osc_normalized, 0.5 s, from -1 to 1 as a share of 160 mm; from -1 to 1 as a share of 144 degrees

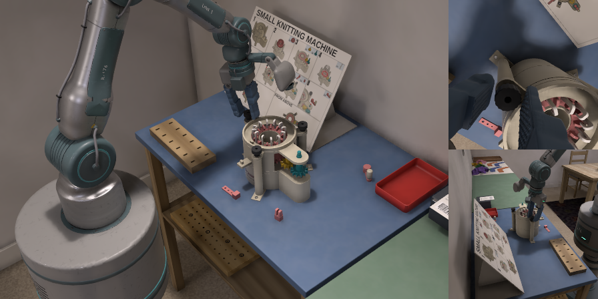R 524 -13 164, 9 -16 -98, 43 -88 18, 32. Base. Camera -309 -1098 1160, 43 64 -63, 79 -61 -8

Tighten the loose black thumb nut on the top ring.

[0.052, 0.060, 0.008, -0.002, 0.001, 0.339, 0.28, 0.000, 0.000, 0.000]
